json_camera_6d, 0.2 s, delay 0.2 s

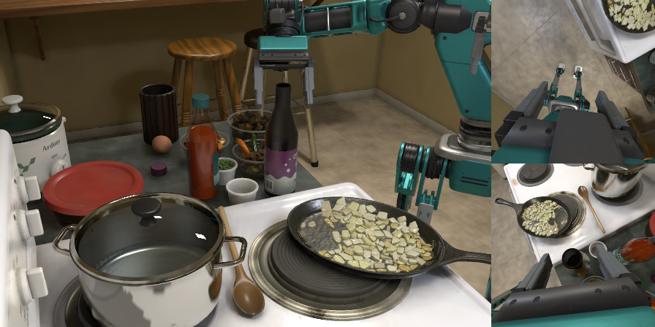R 73 -120 993, 1 98 -21, -100 1 -3, 84. L 452 -162 902, 0 88 47, -91 -19 36, 94. Camera 544, 0 -88 -47
{"right": {"position": [0.073, -0.120, 0.993], "rotation": [0.025, -0.210, -0.977, -1.000, 0.009, -0.027], "gripper": 0.084}, "left": {"position": [0.452, -0.162, 0.902], "rotation": [-0.405, 0.430, -0.807, -0.914, -0.193, 0.356], "gripper": 0.094}}

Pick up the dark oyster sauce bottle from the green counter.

{"right": {"position": [0.073, -0.084, 1.009], "rotation": [0.020, -0.344, -0.939, -1.000, 0.013, -0.026], "gripper": 0.084}, "left": {"position": [0.452, -0.162, 0.902], "rotation": [-0.405, 0.430, -0.807, -0.914, -0.193, 0.356], "gripper": 0.094}}
